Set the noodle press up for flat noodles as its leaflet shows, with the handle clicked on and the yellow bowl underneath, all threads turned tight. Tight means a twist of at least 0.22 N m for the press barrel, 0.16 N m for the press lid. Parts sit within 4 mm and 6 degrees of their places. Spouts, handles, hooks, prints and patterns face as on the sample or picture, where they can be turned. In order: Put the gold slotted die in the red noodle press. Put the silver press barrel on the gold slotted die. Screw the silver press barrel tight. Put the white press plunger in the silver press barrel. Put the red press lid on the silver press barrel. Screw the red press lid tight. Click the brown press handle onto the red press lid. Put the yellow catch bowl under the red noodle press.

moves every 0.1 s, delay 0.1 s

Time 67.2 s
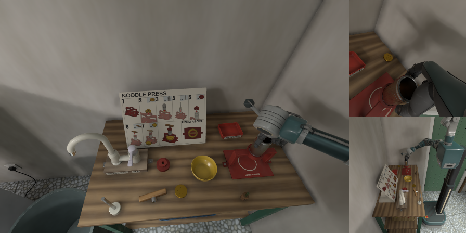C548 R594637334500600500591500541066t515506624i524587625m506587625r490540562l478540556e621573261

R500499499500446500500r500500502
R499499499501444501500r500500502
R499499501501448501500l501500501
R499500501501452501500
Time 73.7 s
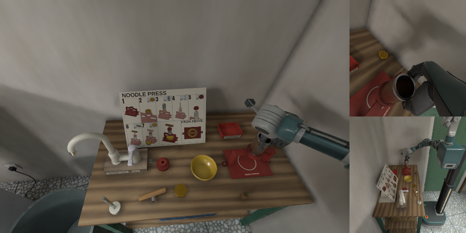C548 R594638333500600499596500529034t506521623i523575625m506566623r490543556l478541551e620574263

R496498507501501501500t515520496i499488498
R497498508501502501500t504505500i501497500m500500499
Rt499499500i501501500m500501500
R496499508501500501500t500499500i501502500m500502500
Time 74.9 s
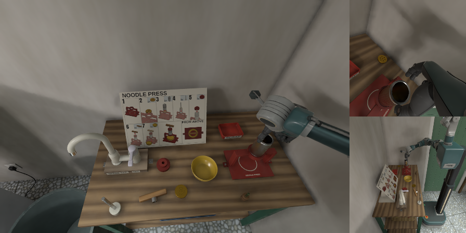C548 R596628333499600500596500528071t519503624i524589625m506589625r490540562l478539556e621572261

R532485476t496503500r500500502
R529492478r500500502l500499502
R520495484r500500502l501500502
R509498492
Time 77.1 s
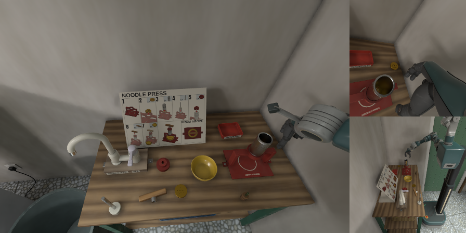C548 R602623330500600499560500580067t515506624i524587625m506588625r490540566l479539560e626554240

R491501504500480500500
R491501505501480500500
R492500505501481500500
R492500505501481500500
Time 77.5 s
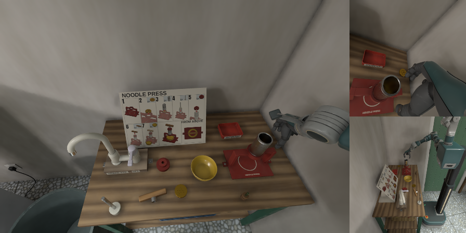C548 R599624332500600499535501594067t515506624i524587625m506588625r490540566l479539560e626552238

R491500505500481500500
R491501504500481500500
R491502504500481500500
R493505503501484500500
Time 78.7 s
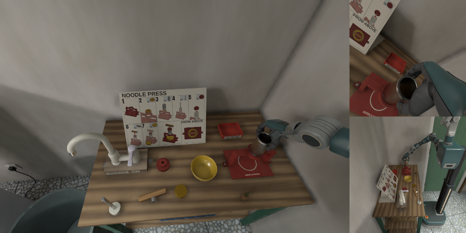C548 R594637336500600499491501600054t515512624i524581625m506582625r490540566l479539560e626557242

R499499499500500500500t500499500i499500500m500496500
R499499499500499500500t500500501m500501500
Rt501512499i499494499m500496499r500500499l500500499
Rt502525496i499488499m500490498r500500497l500500497
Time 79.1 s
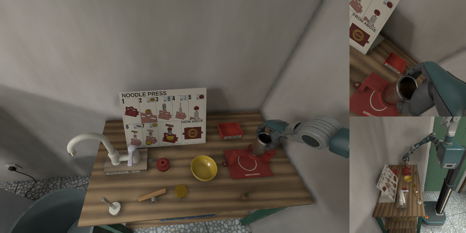C548 R594637336500600499491501600052t515512624i523580625m506579625r490540566l479539560e626557242

Rt502532492i499483497m500485496
Rr500500497l501500497
Rt503532492i499482497m500485496r500500497
Rr500500497l501501498
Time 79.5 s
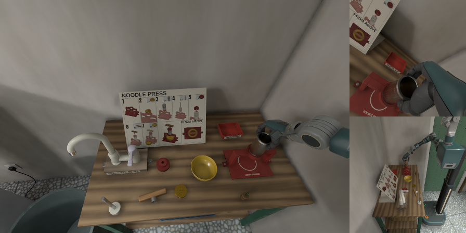C548 R594637336500600499491501600047t515516624i524579625m506577625r490540563l479539556e626557242

Ri498482497r500500497l500500498
hold
R498499499500504500500r500501497l500500498
R498499499500510500500
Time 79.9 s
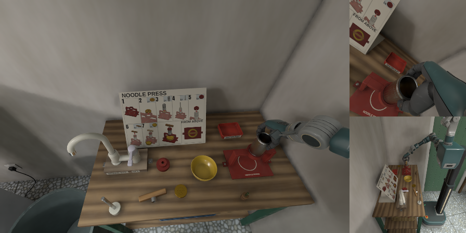C548 R594637336500600499491501600047t515515624i524579625m506577625r490540560l479539554e626557242

R499499498500516500500
R499499498500518500500r499501498l500501499
R500500499500517500500t508532492
R500499499500514500500t511532492r500501499l500501499
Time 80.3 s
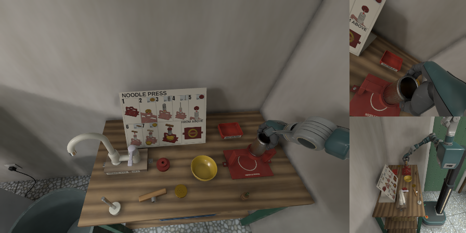C548 R594637336500600499509501600046t509516624i525578625m507577625r490541557l479540552e626558243

R501499499500510499500t514532492m499485496r500502499l500501499
hold
Rt516532492
R500499499
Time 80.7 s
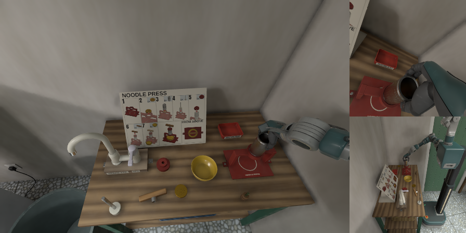C548 R594637336500600500521500598046t508516624i526578625m506576625r490543556l478542551e626559244

Rt516533491i495483496
R500499499500502500500t516534490i495482496
R500499499500506500500t516535490i495481496m499485496
R500499499500509500500
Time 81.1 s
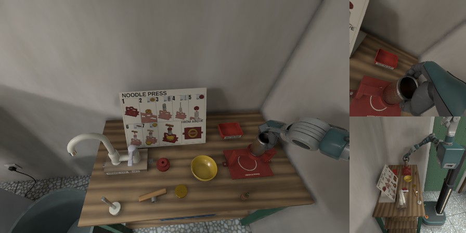C548 R594637336500600499521501598046t510516624i525578625m506576625r490543556l478542551e626559244

R499499499500510500500t516536490i496480496
R496499500500509500500
R495499500500506500500i497479496m501491497
hold
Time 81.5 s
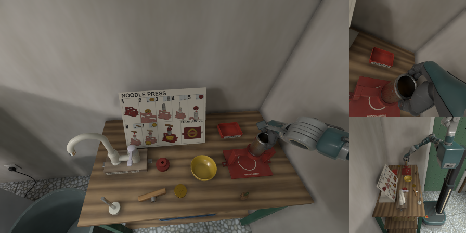C548 R595637335500600499532501595043t514517624i524578625m505572624r490543556l478542551e625560245

hold
Rt511527493i497484497m500493498
R495499501500502501500t504509499i499494499m500497499
Rt500499500i501500500m500501500
R495499500500500500500t501499500i500501500m500501500
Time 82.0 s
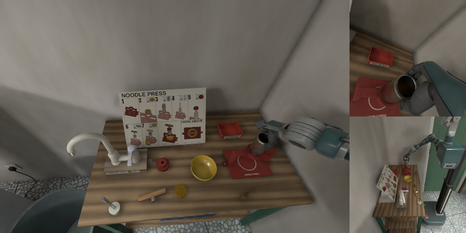C548 R594637335500600499534501594044t513516624i524579625m505572624r490543556l478542551e625560245

Rt502499500i500502500m500502500
Rt502499500i500503500m500502500
Rt503495500i500506500m500506500r500499501l500499501
Rt504490500i500510500m501513500r500499502
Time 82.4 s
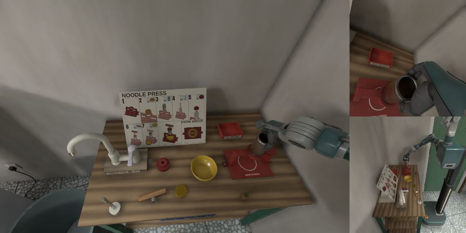C548 R594637335501600499534501594050t512513624i524581625m505575624r490543556l478542551e625560245

Rt503492500i500507500m501513500r500498506l501498505
Rt501497500i500502500m501507501r500499504l501499504
R499500499t500501500i500498500m500501501r500499506
Rt500502500r500499505l500500502
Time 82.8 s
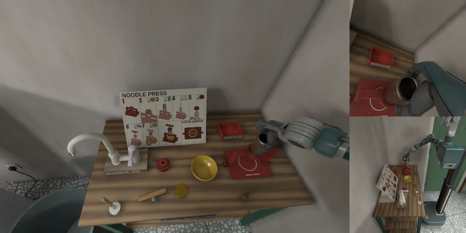C548 R594637335500600499534501594070t515504624i524589625m506589625r490541561l478540555e626560245

Rm500499500r500498503
R499496499501498500500r500500502l500500502
R499491499501494500500r500500501
R499484498500488500500l500500502
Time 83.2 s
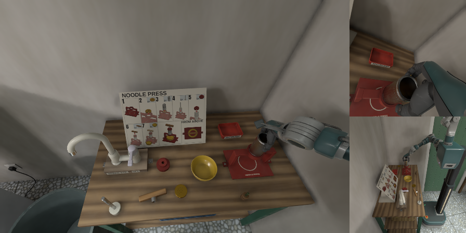C548 R594637335500600499533501594066t515506624i524587625m506588625r490540565l478540557e626560245

R499479498500484500500
R501475501500481500500l501500501
R505474505500481500500
R513477513500485500500
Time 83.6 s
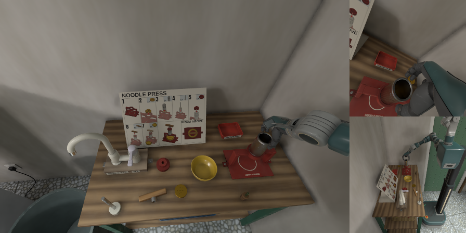C548 R594629335500600499514501599066t515506624i524587625m506588625r490540566l478540559e626555241

R524483523501492500500
R528489526l500499501
R524492523
R514495513500500500500
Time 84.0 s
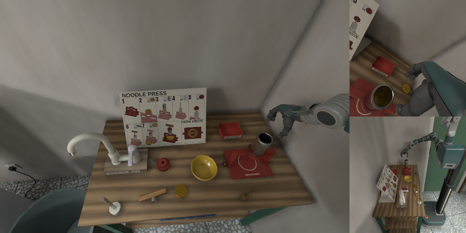C548 R603622343500600500500500600066t515506624i524587625m506588625r490540566l479539559e626556242

R505497505
hold
hold
hold
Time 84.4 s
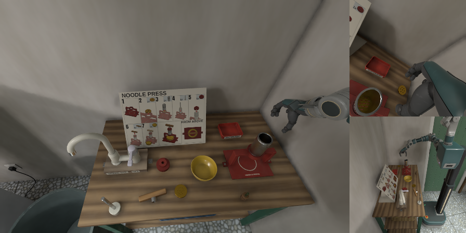C548 R606621347500600500500500600066t515506624i524587625m506588625r490540566l479539560e626558244

R492502492500499500500
R483504485500497500500
R474507476500495500500
R471508474500495500500
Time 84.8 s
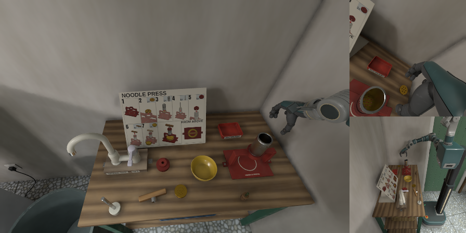C548 R604622345500600499498501600066t515506624i524587625m506588625r490540566l479539560e626556243

R475512477500495500500
R481516484
R490521492500498500500
R495524496t500503500i500497500m500497500
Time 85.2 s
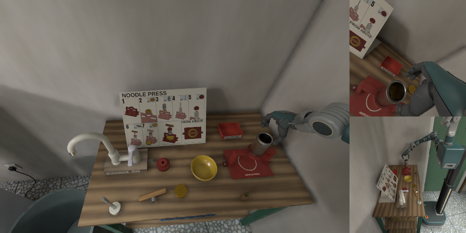C548 R595627337500600500492500600066t515506624i524587625m506588625r490540566l479539560e626553240

R499523498t500506500i500495500m500495500
R499519499i500495500m500495500
R499511499500501500500t500505500i500495500m500495500
Rt500504500i500495500m500495500
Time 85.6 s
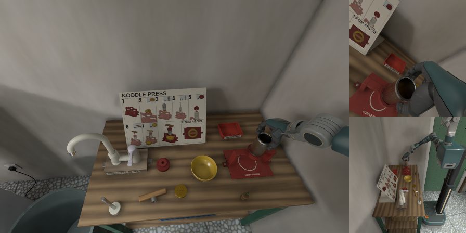C548 R594636336500600499491501600057t515511624i524583625m506583625r490540566l479539560e626556242

Rt500504500i500495500m500495500
Rt500499500i499500500m500495500
R499499499500499500500m500495500
Rt500509500i500495500m500496499l500500499
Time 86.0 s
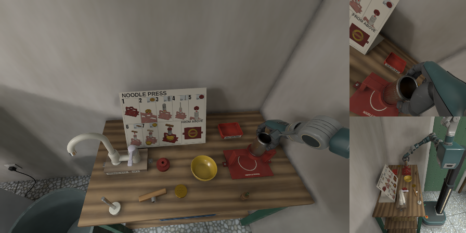C548 R594637336500600499492501600051t515513624i524580625m506578626r490540566l479539560e626557242

Rt501528495i499486498m500488496r500500498l500501498
R498500498500501500500t503543487i498478496m500480493r500500497l501500497
R498500498500507500500t504546484i498476495m499478492r500500497l501501497
R498500498500513500500t504546483i498474494m499476491r500500497
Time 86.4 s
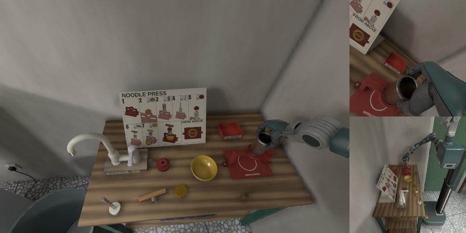C548 R594637336500600499492501600047t515515624i524579625m506576625r490540564l479539558e626557242

R499499498500517500500r500500497l501500498
R499499499500517499500t507546483r500500497l500500498
R500500499500515499500r500500497l500500498
R500499499500512500500
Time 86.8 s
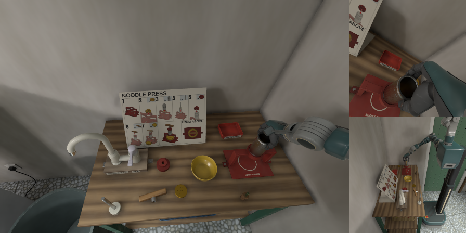C548 R594637336500600499512501599046t513516624i525578625m506576625r490540561l479540555e626558243

R500499499500507500500r500501497l500501498
hold
hold
R499499499500505500500t507546482r499501499l500501499
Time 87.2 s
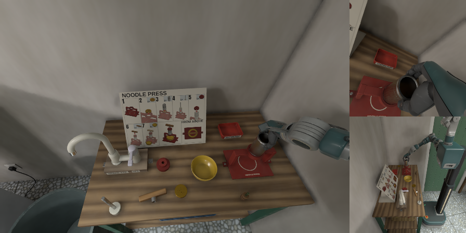C548 R594637336500600499523501597046t514515625i524578625m506576625r490541557l479541552e626559244

R499499499500509500500
R499499499500511500500
R499499499500509499500r500502499
hold
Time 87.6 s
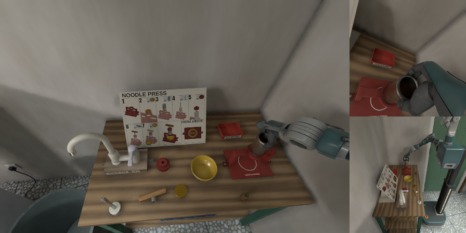C548 R594637335500600499532501595046t515515624i524578625m506575625r490541557l478542552e626560245

hold
hold
R499499499500501500500t503525495i498487498m500488497
Rt499500500i500499500m500499500
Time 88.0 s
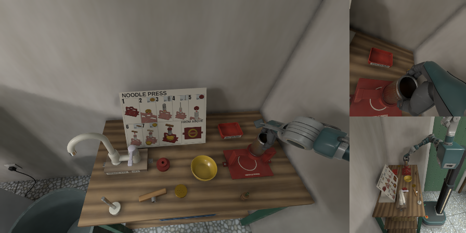C548 R594637335500600499536501593046t516515624i524578625m506575625r490543556l478542551e626561246

Rt500499500i500501500m500501500
Rt500499500i500502500m500502500
R499500498500499500500t500500499i500502500m500502500
Rt500499500i500503500m500503500
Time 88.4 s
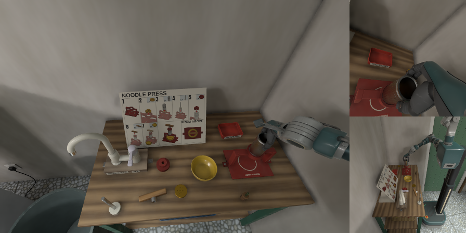C548 R594637335500600499536501593052t515512624i524580626m506577625r490543556l478542551e626561246

R499500499t500493500i500507500m500508500r500498504l500499502
R499498499t500492500i500509500m500509500r500499503l501497503
R499494499501496500500t500495500i500505500m500506500r500498507l501498505
R499488499501491500500t500499500i499500500r500499505l500499503
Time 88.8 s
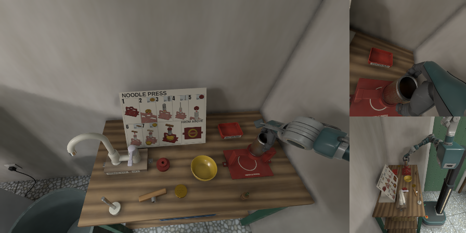C548 R594637335500600499536501593064t515506624i524587626m506585626r490542559l478540553e626561246

R499481499500486500500t500501500r500500504l500500502
R499476499500482500500i500499500r500500502l500500502
R503474502500481500500t500501500r500500502
R508475507500482500500l501500502
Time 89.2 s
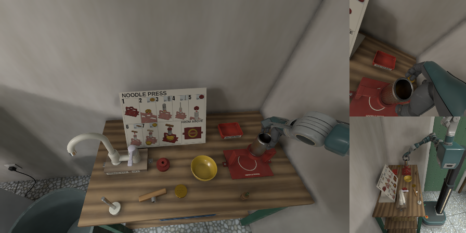C548 R594630335500600499519501598066t515505624i523587626m506587626r490541564l478539557e626556242

R519480518500488500500r500500501
R529486525
R528491525l500500501
R520494518
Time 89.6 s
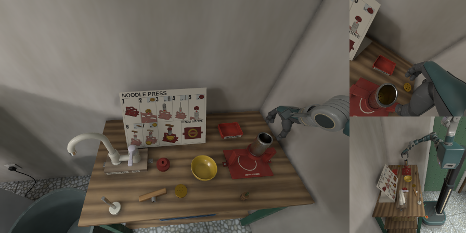C548 R601622342500600499502501600066t515506624i524587626m506587626r490541566l479539559e626555242

R509496508
hold
hold
R499499499
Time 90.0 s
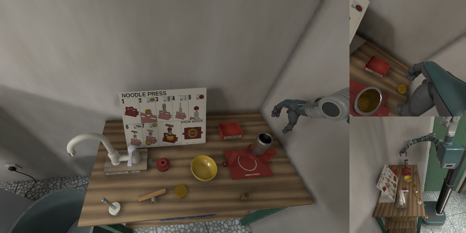C548 R607621347500600499502501600066t515506624i524587626m506587626r490541566l479539560e626557244

hold
hold
hold
R491502492
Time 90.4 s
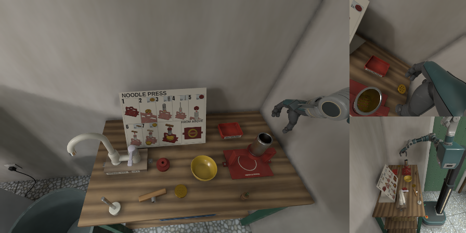C548 R607621347500600499502501600066t515506624i524587626m506587626r490541566l479539560e626557244

R482504485501499500500
R474507477500498500500
R470508474500498500500
R474513478500498500500
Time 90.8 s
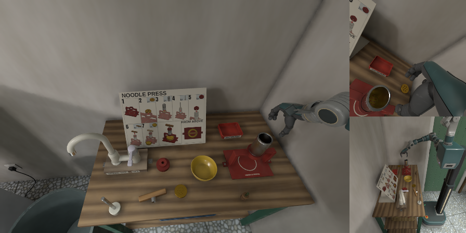C548 R601622342500600500500500600066t515506624i524587626m506587626r490541566l479539560e626555242

R481516484
R490521491
R496524496t500504500i500498500m500497500
R498523499t500506500i500496500m500495500
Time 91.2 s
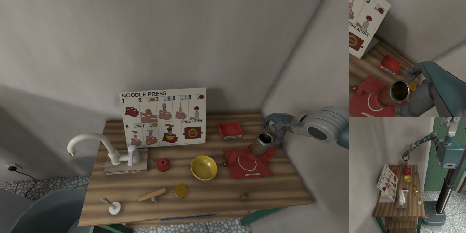C548 R594629336500600500499500600066t515506624i524587626m506587626r490541566l479539560e626554241

R499519499i500496500m500495500
R499511499t500505500i500496500m500495500
Rt500504500i500496500m500495500
Rt500504500i500495500m500495500
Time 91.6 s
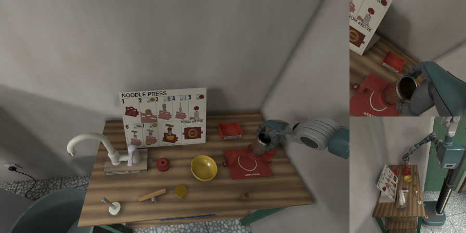C548 R594637336500600500499500600055t515512624i524583626m506581626r490541566l479539560e626557242

Rt500499500i500495500m500495500
R498499499500499500500t500507500i499497500m500496499
Rt501526495i499489498m500489496r500500498l500501498
Rt503542488i498481496m500481494r500500497l501500497
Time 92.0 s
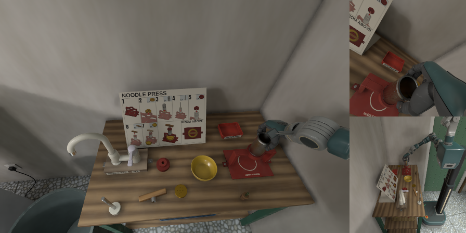C548 R594637336500600500498500600050t515513624i524579626m506577626r490541566l479539560e626557242

R499499499500501500500t504546484i498477495m500479492r500500497l501500497
R499499499500507500500t505546483i498475494m499476492r500500497l501501498
R499499499500513500500r500500497l501500498
R499499499500517500500r500500497l500500498
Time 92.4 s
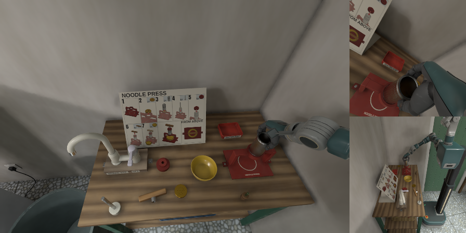C548 R594637336500600499501501600046t515516624i524579625m506576625r490541562l479540556e626557243

R499499499500518500500r500500497l500500498
R499499499500515500500
R500499499500512499500t507546482r500501497l500501498
hold
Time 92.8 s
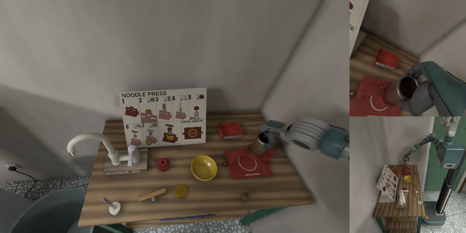C548 R594637336500600499524501597046t514516624i524578625m505576625r490540559l479540554e626559244

hold
Rr499501499l500501499
hold
hold
R499499499500501500500t505543485i497477495m500479493r500501499
